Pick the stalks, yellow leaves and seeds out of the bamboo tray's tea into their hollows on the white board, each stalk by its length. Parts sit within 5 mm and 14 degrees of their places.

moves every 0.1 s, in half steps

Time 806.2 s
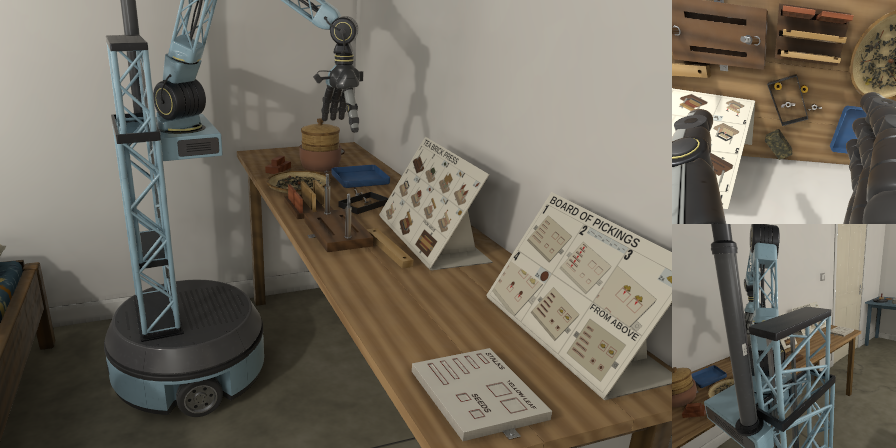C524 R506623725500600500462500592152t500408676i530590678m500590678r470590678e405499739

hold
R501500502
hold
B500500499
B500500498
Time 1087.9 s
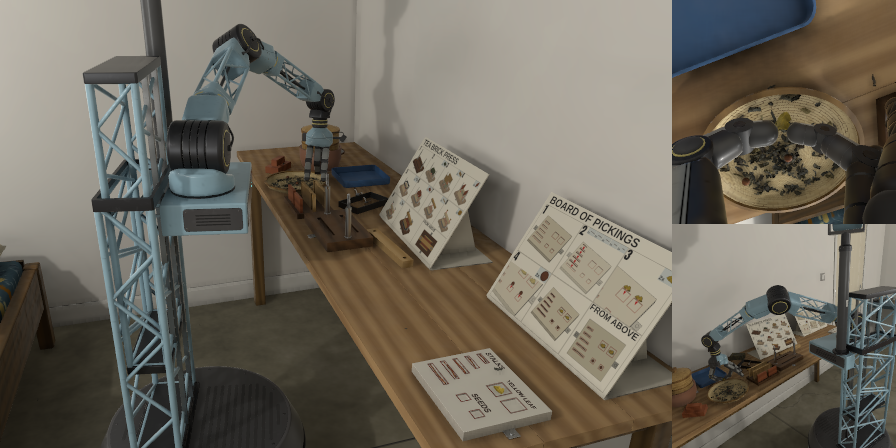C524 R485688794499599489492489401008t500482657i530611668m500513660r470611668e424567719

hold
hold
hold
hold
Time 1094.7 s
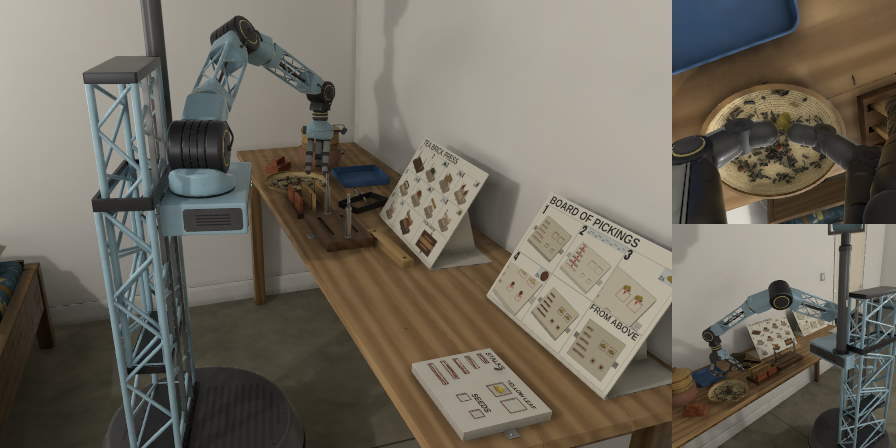C524 R486679790499599489495489401008t500482657i530611668m500513660r470611668e424561716

R524434421500488500500e491420459
R530436400500486500500e492412450
R535440387498484501500e499410442
R538446382498482501500e504414439
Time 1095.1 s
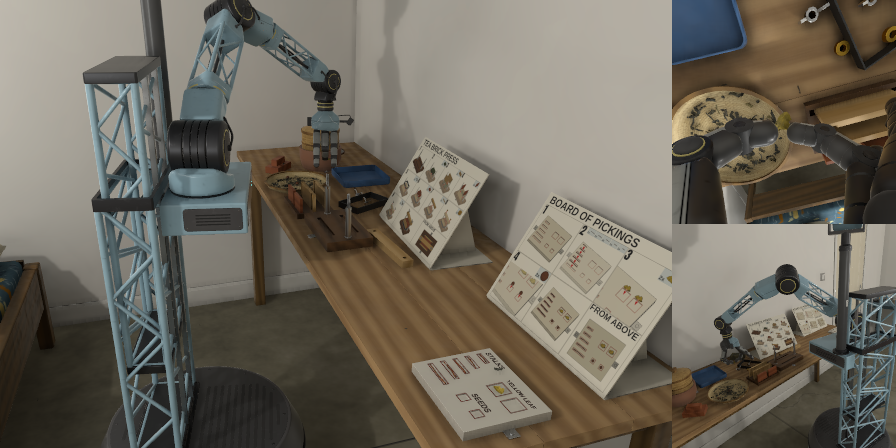C524 R492667769500599490505490401008t500482657i530611668m500513660r470611668e422543706

R537448378498480501500
R536452376498480501500
R538458375498480501500
R542464374498478499500
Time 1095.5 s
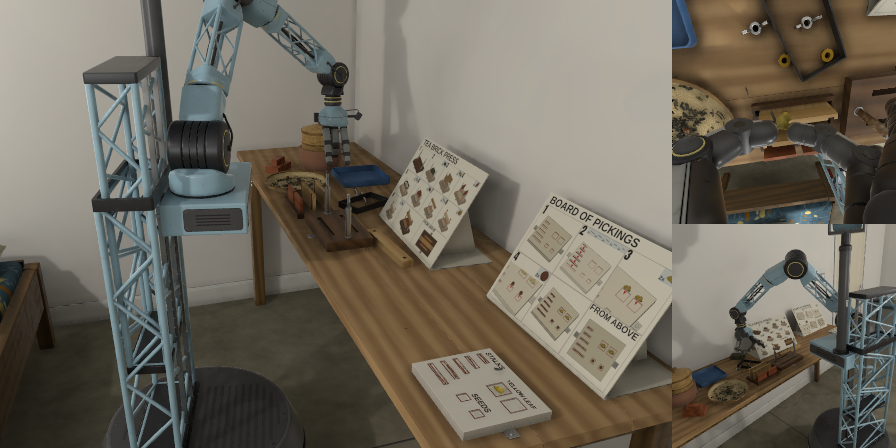C524 R500658744502600491520490402008t500482657i530611668m500513660r470611668e425526691

R541470372498478499500i500498501m500497499r500499500
R539476371498476501500
R541484370498476501500
R542490368498474501500e524456435
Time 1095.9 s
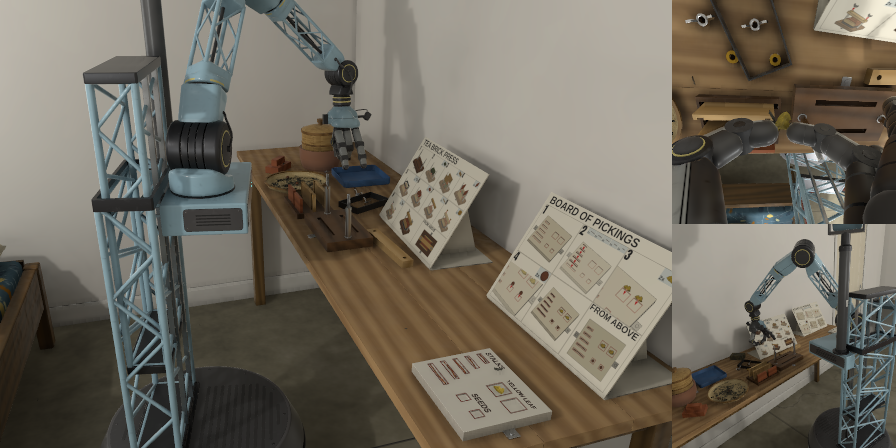C524 R508654717503600491536490407008t500482657i530609669m500513660r470610668e430514676

R540494368498474501500r500499501e524462437
R541496370500474500500e528464436
R541498370500474500500
R540498368498474499500
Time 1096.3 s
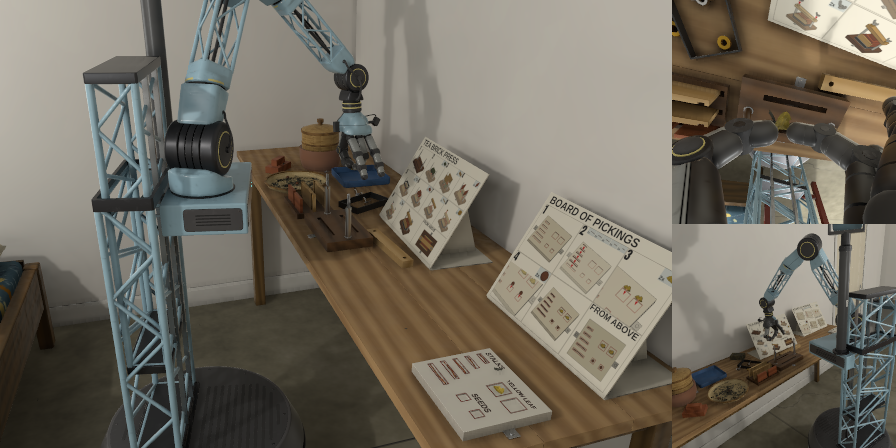C524 R516654690505600492553491416008t500482657i530609669m500513660r470609669e436506662

R540498368498472499500
R541498370500472500500
R541500370500472500500
R541500370498472501500
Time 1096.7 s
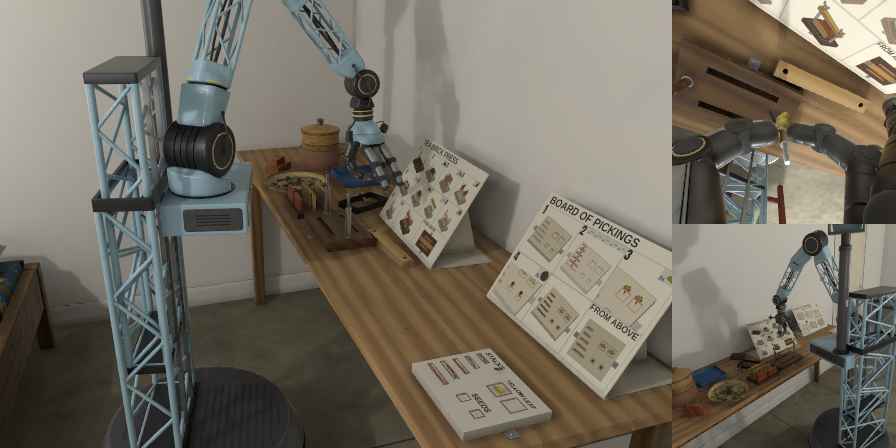C524 R525654663507600494570491429008t500482657i530609669m500513660r470609669e443501648

R539502377498472501500
R536504382500474500500
R534506391499476498500e528496467
R531508396499476498500e528500474
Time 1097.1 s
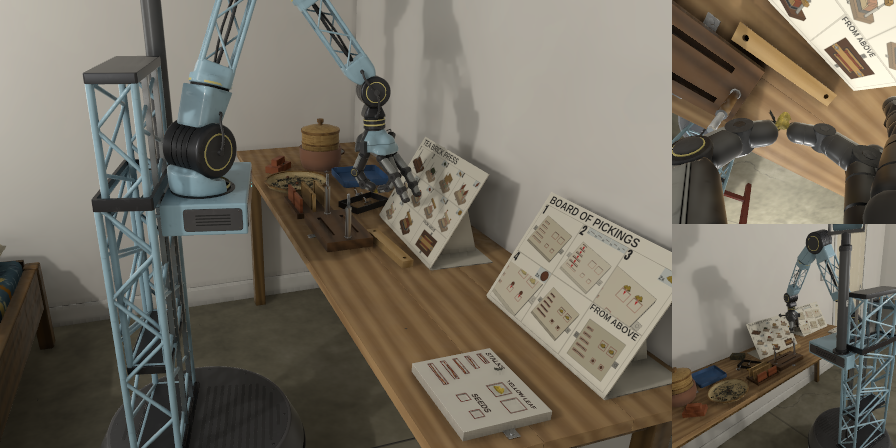C524 R532655639508600495582491443008t500482657i530609669m500513660r470609669e450499638

R531508402498478501500
R531510402498478501500
R530510407500478500500
R528512407500480500500
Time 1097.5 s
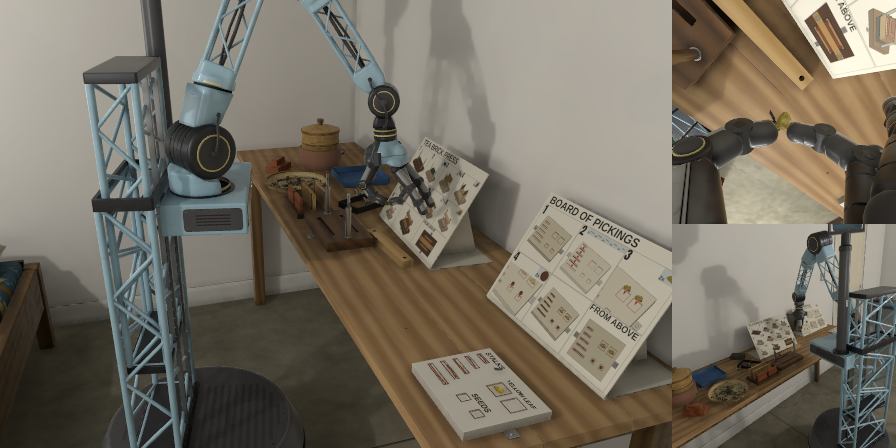C524 R538657619508600496590491457008t500482657i530609669m500513660r470609669e458499631

R528512407500480500500
R529514409499480498500
R529514409499480498500
R528514407500480500500
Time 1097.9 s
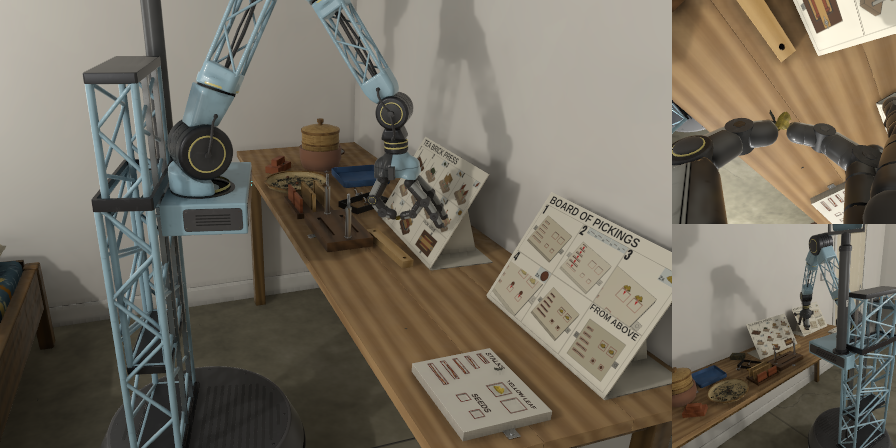C524 R544660600509600497595491471008t500482657i530609669m500513660r470609669e466501622

R528514407500478500500
R530516407500478500500
R529516403500480500500
R530516400500480500500
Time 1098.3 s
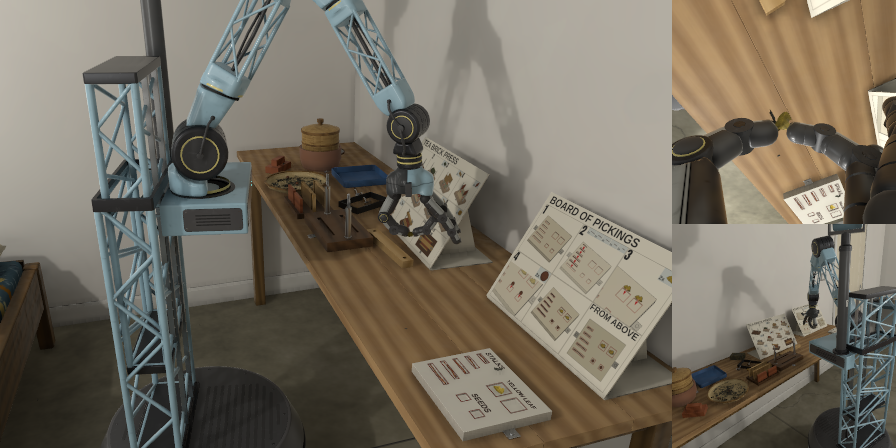C524 R549663581508600499599492486008t500482657i530609669m500513660r470609669e476504612

R532516398499478498500
R531516396499478498500e543524438
R535518388501478498500e544528434
R536520382502476499500
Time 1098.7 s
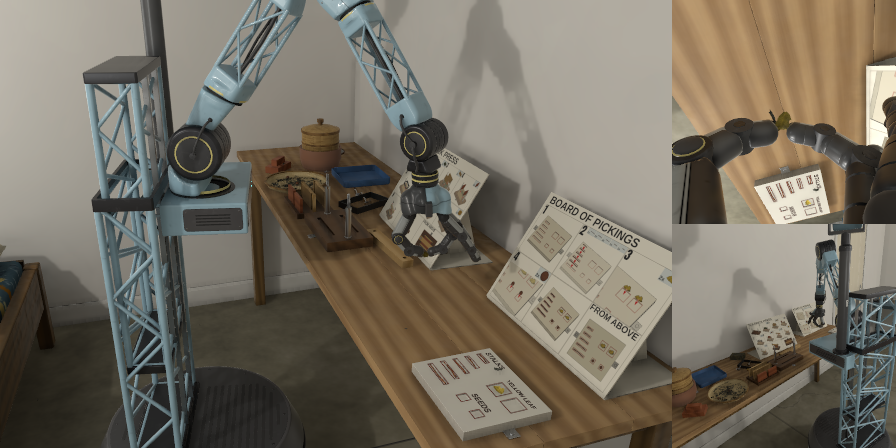C524 R556666558509600500600491503008t500482657i530609669m500513660r470609669e485509599

R538520375500476500500
R539520373499476498500
R539522373499476498500
R539522371499476498500
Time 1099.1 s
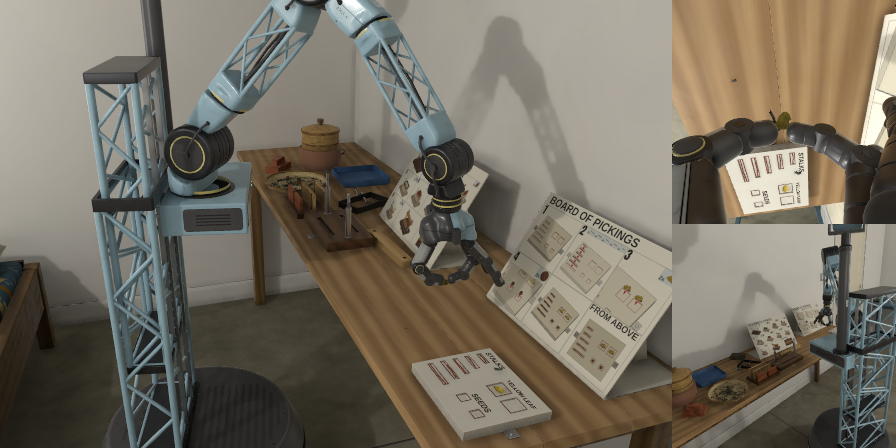C524 R564671532508600502598492521008t500482657i530609669m500513660r470609669e494518581

R539522371499478498500
R541520370499478498500
R541522370499480498500
R539522371499480498500e530566421
